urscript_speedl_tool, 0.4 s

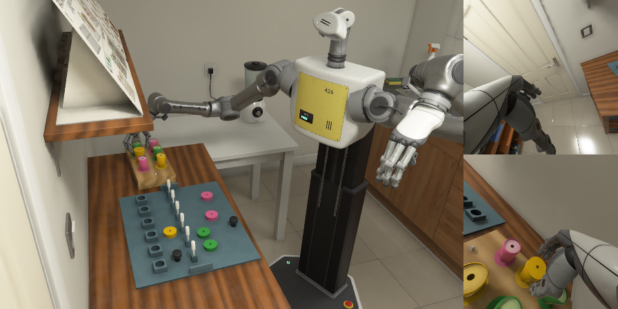R -412 920 1666, -3 100 -3, -84 -4 -55, 61, tips 12 12 134, 26 90 135, 6 90 135, -11 45 66. L 384 474 786, 0 100 0, 73 0 68, 104, tips 9 10 133, 25 -112 135, 7 -113 135, -11 -113 131. Base. Camera 1901, 1 49 87, 100 -2 0

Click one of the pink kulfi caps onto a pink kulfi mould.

speedl(in_tool([0.111, -0.041, -0.062, 0.01, 0.01, -0.23]), a=5) # right
rq_move(105) # right
set_thumb([0.000, 0.000, 0.000]) # right
set_index([0.000, 0.000, 0.000]) # right
set_middle([0.000, 0.000, 0.000]) # right
set_ring([-0.001, -0.005, 0.007]) # right
speedl(in_tool([0.000, 0.000, 0.000, 0.00, 0.00, 0.00]), a=5) # left
rq_move(0) # left
set_thumb([0.000, 0.000, 0.000]) # left
set_index([0.000, 0.000, 0.000]) # left
set_middle([0.000, 0.000, 0.000]) # left
set_ring([0.000, 0.000, 0.000]) # left
set_base([0.000, 0.000, 0.000])
